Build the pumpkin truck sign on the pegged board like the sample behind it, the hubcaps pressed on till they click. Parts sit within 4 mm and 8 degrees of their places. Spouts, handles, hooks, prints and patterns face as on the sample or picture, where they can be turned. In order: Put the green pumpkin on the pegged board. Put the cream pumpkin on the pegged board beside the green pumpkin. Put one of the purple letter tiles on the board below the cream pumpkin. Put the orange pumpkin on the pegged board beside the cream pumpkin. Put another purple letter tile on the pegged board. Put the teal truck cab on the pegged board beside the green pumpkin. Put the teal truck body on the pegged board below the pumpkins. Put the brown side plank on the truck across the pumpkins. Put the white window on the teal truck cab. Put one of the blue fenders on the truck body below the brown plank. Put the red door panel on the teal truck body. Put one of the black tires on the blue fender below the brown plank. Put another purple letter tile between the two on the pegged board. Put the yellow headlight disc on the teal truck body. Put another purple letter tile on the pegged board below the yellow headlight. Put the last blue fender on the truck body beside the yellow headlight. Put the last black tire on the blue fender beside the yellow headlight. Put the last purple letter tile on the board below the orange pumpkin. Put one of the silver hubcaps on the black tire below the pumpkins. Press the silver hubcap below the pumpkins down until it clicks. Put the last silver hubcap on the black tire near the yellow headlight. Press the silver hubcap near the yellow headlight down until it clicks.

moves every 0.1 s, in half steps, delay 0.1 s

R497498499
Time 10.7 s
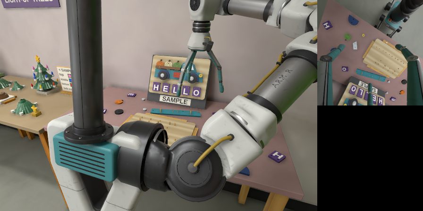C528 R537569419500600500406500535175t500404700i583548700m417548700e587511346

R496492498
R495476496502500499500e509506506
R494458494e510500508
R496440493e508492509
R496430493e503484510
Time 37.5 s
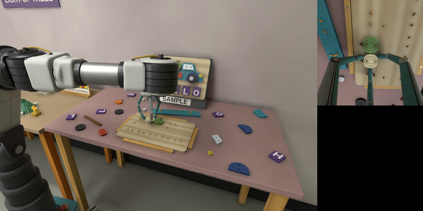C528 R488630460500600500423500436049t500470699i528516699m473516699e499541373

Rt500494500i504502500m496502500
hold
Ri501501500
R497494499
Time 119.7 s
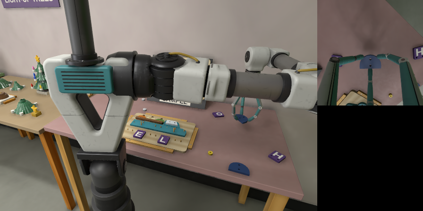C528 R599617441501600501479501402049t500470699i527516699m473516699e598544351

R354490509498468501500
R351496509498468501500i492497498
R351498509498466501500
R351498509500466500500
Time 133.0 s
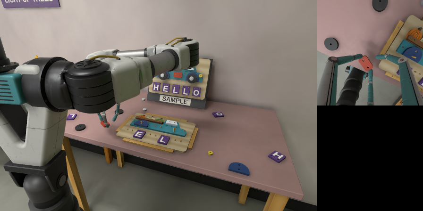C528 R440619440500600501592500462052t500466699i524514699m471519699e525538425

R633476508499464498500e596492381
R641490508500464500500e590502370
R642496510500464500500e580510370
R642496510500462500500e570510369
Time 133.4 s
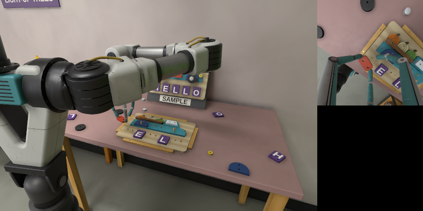C528 R461615442500600500598500481052t500466699i524514699m470518699e540535407

R641498508499462498500e558512376
R641500508499462498500e548512382
R638508507499464498500e538512390
R619524507500470500500
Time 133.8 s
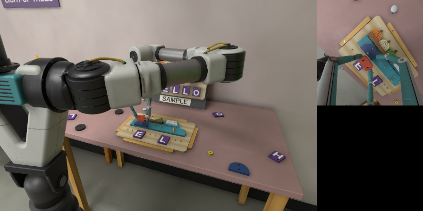C528 R484615444500600500600500501052t500466699i524514699m470518699e550537387

R595538506502478499500
R560546503
R532542499
R511530498
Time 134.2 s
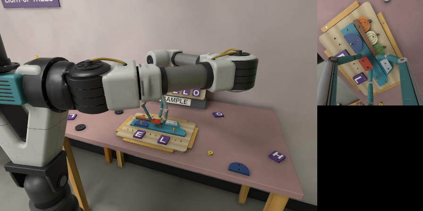C528 R499621445499600500599501513052t500466699i524514699m470518699e553539375

R502518499
hold
R497502499
hold
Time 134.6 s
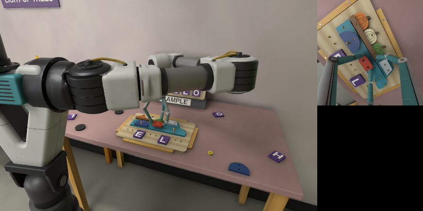C528 R500625445500600500599500513052t500466699i524514699m470518699e553541375

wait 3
R498498501
R498500501499502498500
R498502501
R498506501
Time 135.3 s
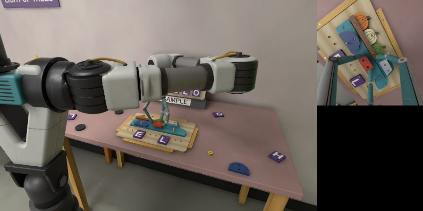C528 R500625445500600500599500513052t500466699i524514699m470518699e553541375

R497508499500500500500
R497510499
R497510499
R499512498
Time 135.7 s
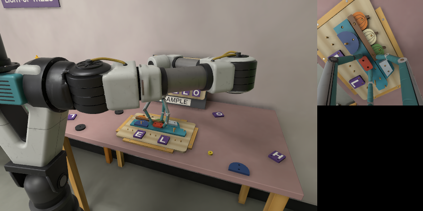C528 R500626445500600500599500512052t500466699i524514698m470518699e553541376

hold
R499498498500500500500i502501502m504493499
R496496498
hold
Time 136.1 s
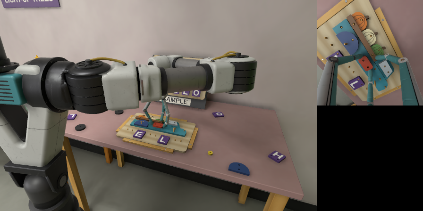C528 R500627446501600501599499512051t500466699i522513697m470518699e553541375

hold
hold
R498500497
hold
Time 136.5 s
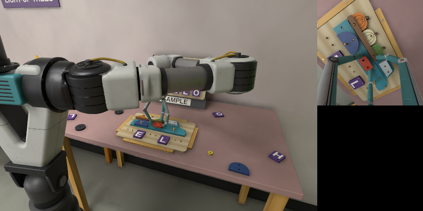C528 R500626446501600501599499512052t500466699i523514698m470518699e553541375

R498500497498500501500
R498496497497500502500
R498492497
R496490498
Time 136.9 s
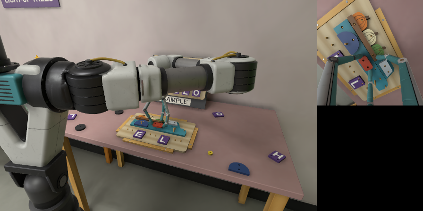C528 R500626446500600501599500512052t500466699i523514699m470518699e553541375

R497490499
Ri499499499m505494499
hold
hold
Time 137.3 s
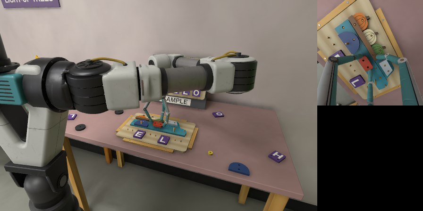C528 R500625445500600499599500512052t500466699i524514699m470518699e553541375

hold
hold
hold
R498496497
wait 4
R498502501499498498500
R498506501
R498510501
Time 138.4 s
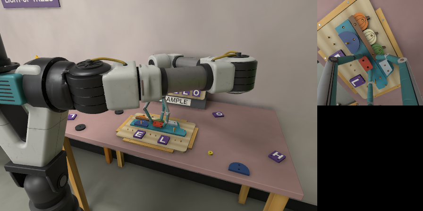C528 R500625445500600499599500513051t500466699i523514698m470518699e553541375

R499510498502498499500
R499510498
R498510497i502501501
R498510497
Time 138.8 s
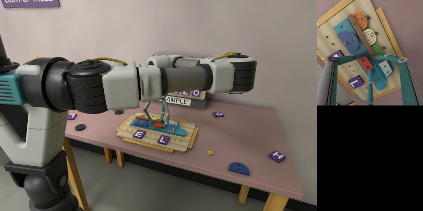C528 R500627446500600500599500514051t500466699i522513697m470518699e553541376

hold
R499498498
hold
hold
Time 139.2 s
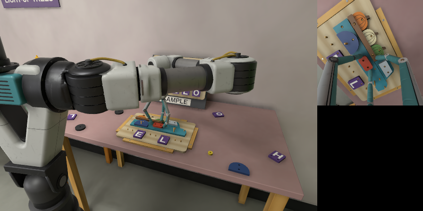C528 R500627446501600501599499514051t500466699i522513697m470518699e553541376

hold
hold
hold
hold
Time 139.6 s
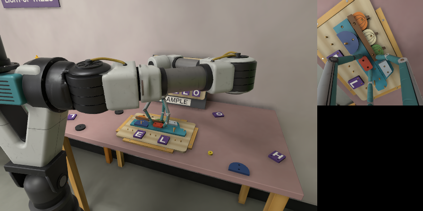C528 R501626446500600500599499514052t500466699i523514698m470518699e553541376

hold
R496500493
hold
R496500493
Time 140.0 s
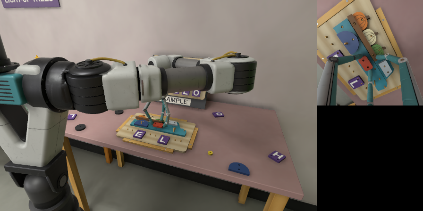C528 R500626446500600500599500514052t500466699i524514698m470518699e553541376

R497500495
hold
hold
Rt500502500i500501500m503497499
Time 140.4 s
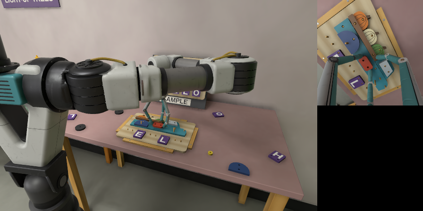C528 R500626445500600500599499514052t500466699i524514698m470518699e553541375

R498498497t500501500i499500500m500500501
Rt500499500i501500500m499500500
R498496497t500498500i502501500m498500500
Rt500497500i502501500m498501499
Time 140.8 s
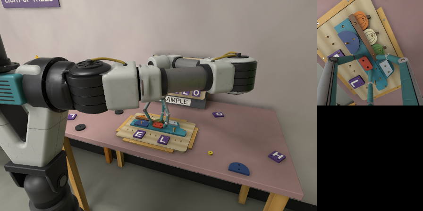C528 R500626445500600500599500514054t500465699i524514698m469519700e553541375

R499494498t500497500i503502500m498501500
R499486498t500496500i509505501m497502500
R497480499498500501500m498501500
R497478499
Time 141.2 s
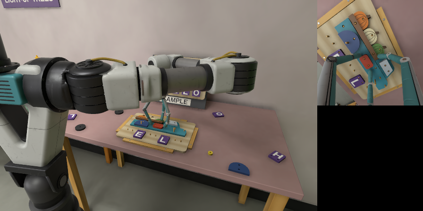C528 R500625445500600500599500514064t500460699i531518699m466521700e553541375

R497482499i502501501m499500500
R497486499
hold
R497492499
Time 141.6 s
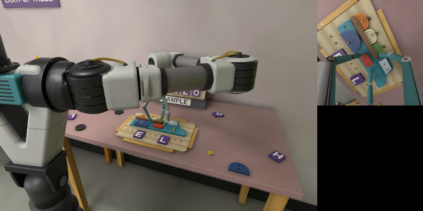C528 R500623445500600499599500514068t500460699i535520700m465521699e553541375

hold
Ri501500500
hold
hold
R493480497
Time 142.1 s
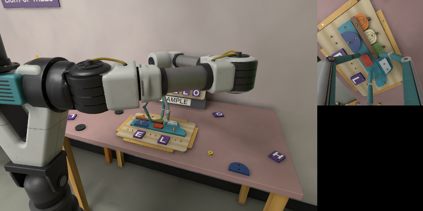C528 R500622445500600499599500514068t500460699i535520700m465521699e553541375

R483464499
R449454501
R412458502
R378470504e473486587
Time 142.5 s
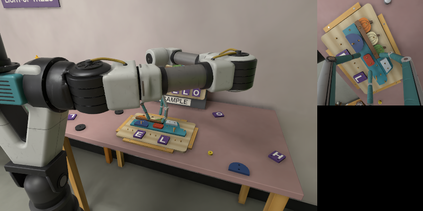C528 R496618445500600499599500514068t500460699i535520700m465521699e553540377

R359482504500498500500e461486606
R352492503
R348496504
R348498504
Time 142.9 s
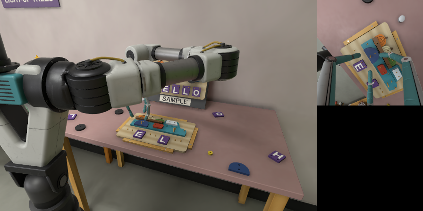C528 R475615446500600499599500515068t500459699i535520700m465521699e547537393

R347498502e422496622
R347498502e413494619
R347498502e404494615
R348498504
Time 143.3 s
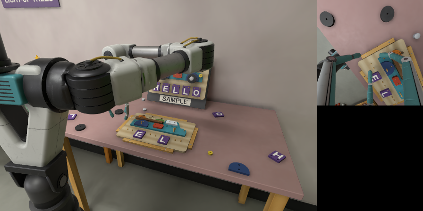C528 R451615447500600499599500515068t500459699i535520700m465521699e535536414

R349498503500498500500
R349498503
R349498503
R347502502
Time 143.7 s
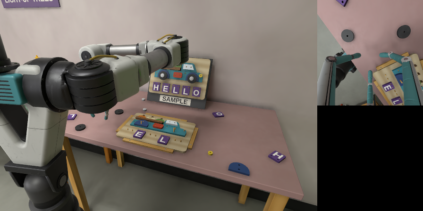C528 R427615448501600499599500516068t500459699i535520700m465521699e516536432

R352510503e369506566
R372530501
R400550500
R436558499
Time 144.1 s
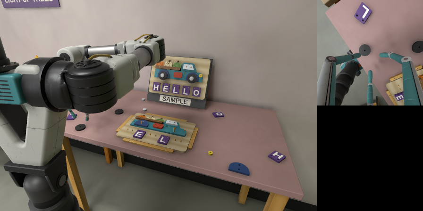C528 R404618448501600499599499516068t500459699i535520700m465521699e494537444

R467552499
R487536498
R496522498501498502500
hold
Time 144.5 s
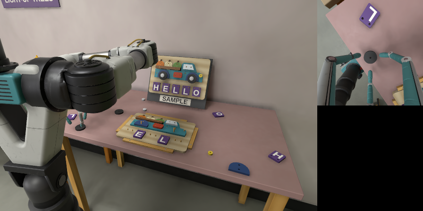C528 R399626448500600499599500516068t500459699i535520700m465521699e486542446

hold
hold
hold
R497512499502502499500t500502500i497499500m502498500
R497522499m503498500
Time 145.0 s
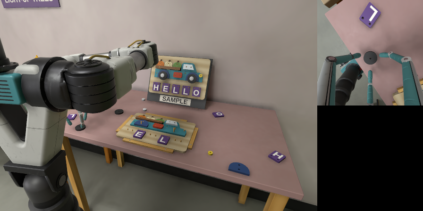C528 R399627448500600499599500517068t500459699i535520700m465521699e487543446

R497530499t500505500i494497499m506496499
R498530501503500501500t500503500i498499500m502499500
R498524501t500504499i495497499m505497499
R497516499t500500501i501500500m499500500
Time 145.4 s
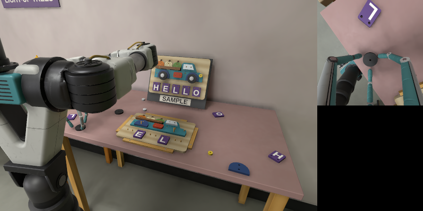C528 R399631449500600500599500516058t500464699i531518699m470517699e486545446

Rt500499500
hold
R499500498m499501501
hold
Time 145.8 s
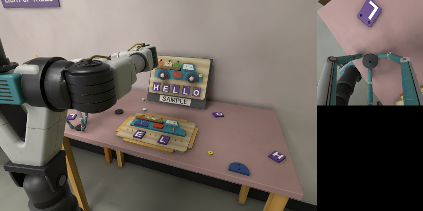C528 R398633449500600500599500516059t500464699i531518699m470517699e486546446

Ri501501501
hold
Rt500502500i498499500m502500500
Rt500507500i493496500m507496500
Rt500511500i490494500m510495500
Rt500506500i495497500m504498500
Rt500502499i495497498m505497498
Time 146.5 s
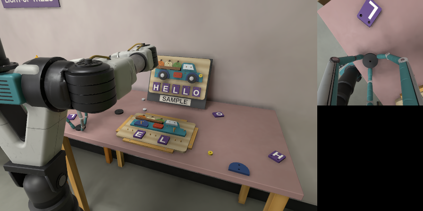C528 R399633449500600500599500516048t500470699i527515700m474515700e486546446

Rt500504499i492496498m508496498
Rt500504499
Rm507496499
hold
Ri493496498
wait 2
R497484499499500498500
R499462498
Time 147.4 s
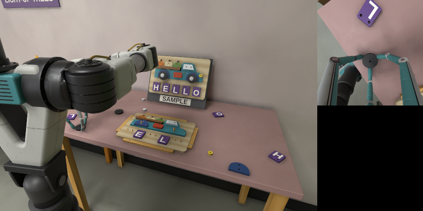C528 R399633449500600500599500516048t500469699i526515699m474515699e486546446

R509430499
R524408497
R558410495
R590426494
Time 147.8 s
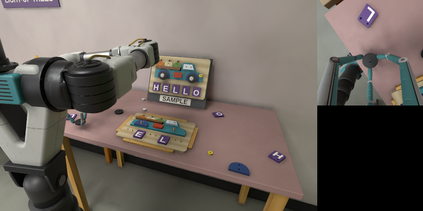C528 R401623449500600500599500516048t500469699i526515699m474515699e488541446

R618454494
R631476493e627484435
R637490491e631492423
R640494492499502498500e626496414
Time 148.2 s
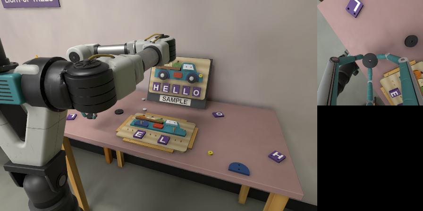C528 R419615448500600500599500516048t500469699i526515699m474515699e505536439

R640496492e627500404
R640498492e620502397
R640498492e611506390
R640498492e603506384
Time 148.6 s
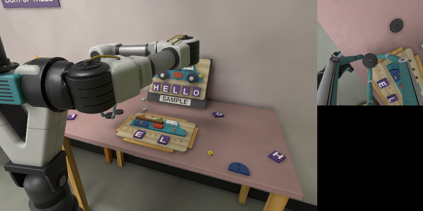C528 R442615448500600500599500515048t500469699i526515699m474515699e525536424

R639498493e593506380
R636500492e586506375
R624508492
R606516494
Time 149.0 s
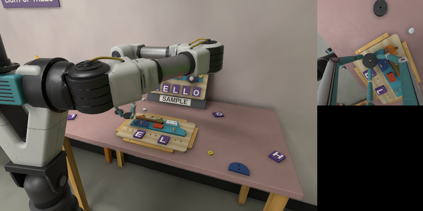C528 R465615447500600500599500515048t500469699i526515699m474515699e540536406

R574524495
R543528497
R520522497
R506516499
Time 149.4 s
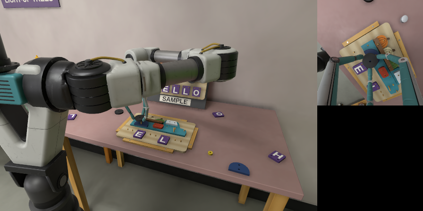C528 R477619446500600500599500515048t500469699i526515699m474515699e547539394

Rt500505499i494496499
hold
hold
hold
hold
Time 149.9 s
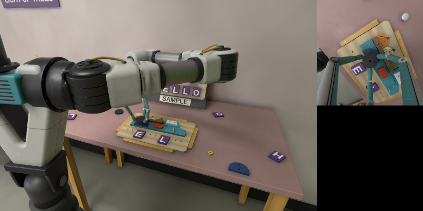C528 R478621446501600500599499515048t500470699i527515699m474515699e547539393

R497502499
R497506499501502502500
R497508499
R497510499
R497510499
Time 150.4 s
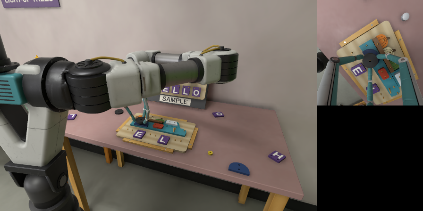C528 R478622446500600500599500514048t500470699i527515699m474515699e547540393

R497510499
R497510499
R499510498
R499510498
